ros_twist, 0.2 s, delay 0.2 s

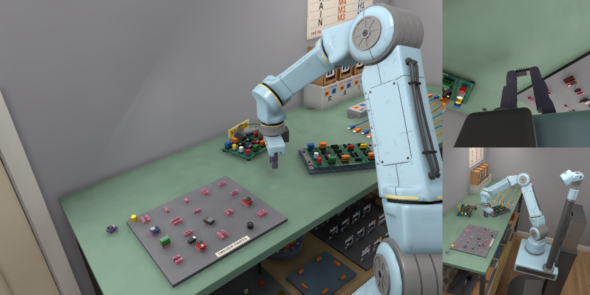R 529 -106 72, 0 -1 -100, -85 53 -1, 20. Base. Camera -110 469 577, 75 -47 -47, -57 -82 -8

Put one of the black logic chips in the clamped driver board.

twist: {linear: {x: -0.030, y: -0.192, z: 0.011}, angular: {x: -0.01, y: -0.04, z: -1.28}}
gripper: {position: 0.000}
cmd_vel: {linear: {x: 0.000, y: 0.000}, angular: {z: 0.00}}
